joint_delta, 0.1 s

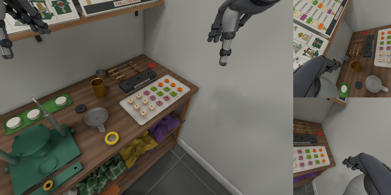R joints 116 40 -75 112 -95 100 -110, 473 -130 404, 1 0 -100, 100 0 1, 96, tips 15 -12 123, 21 106 124, 4 106 125, -13 107 122, -28 104 102. L joints 142 71 -92 118 100 -98 47, 397 304 437, 1 0 -100, -100 0 -1, 96, tips 15 12 123, 21 -106 124, 4 -106 125, -13 -107 122, -28 -104 102. Torso joints 641. Base. Camera 122 9 573, 68 8 -72, 11 -99 0

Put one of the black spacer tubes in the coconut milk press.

R497499498496498498497500 L497497498497498503499500 B537500500
